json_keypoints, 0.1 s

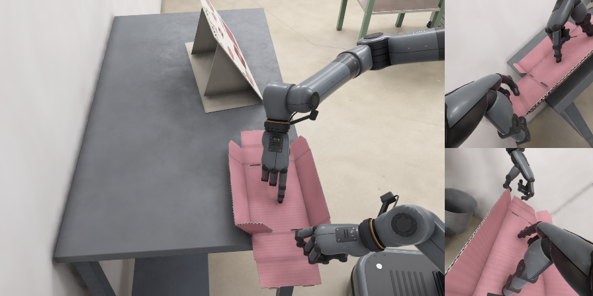R 575 -5 14, 1 2 -100, 8 100 2, 70, tips 14 -13 122, 29 104 124, 6 44 73, -13 40 66. L 488 212 30, 22 0 -98, -98 1 -22, 29, tips 17 -15 108, 27 -77 109, 6 -44 75, -13 -40 67. Base. Camera 628 674 845, 9 -68 -72, -99 -10 -3
{"right": {"points": [573.8, -6.6, 134.1, 571.3, -49.7, 13.4, 578.3, 40.2, 14.8], "thumb": [14.3, -12.8, 121.7], "index": [28.9, 104.2, 123.9], "middle": [5.6, 43.7, 73.4], "ring": [-13.1, 40.4, 65.7]}, "left": {"points": [461.7, 211.9, 147.0, 463.7, 212.2, 24.6, 511.5, 211.5, 35.1], "thumb": [17.3, -15.0, 107.8], "index": [26.8, -77.2, 108.7], "middle": [5.6, -43.7, 74.9], "ring": [-13.1, -40.3, 66.7]}, "base": [0.0, 0.0, 0.000]}

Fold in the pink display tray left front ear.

{"right": {"points": [575.7, -8.4, 120.0, 572.4, -44.1, -0.5, 578.6, 30.5, 0.5], "thumb": [17.4, -9.5, 123.0], "index": [28.7, 101.4, 124.7], "middle": [5.6, 43.8, 72.8], "ring": [-13.2, 40.4, 65.0]}, "left": {"points": [453.3, 180.6, 137.0, 454.8, 180.9, 14.5, 503.0, 180.2, 25.0], "thumb": [17.3, -15.0, 107.7], "middle": [5.6, -43.9, 74.5], "ring": [-13.2, -40.4, 67.1]}}
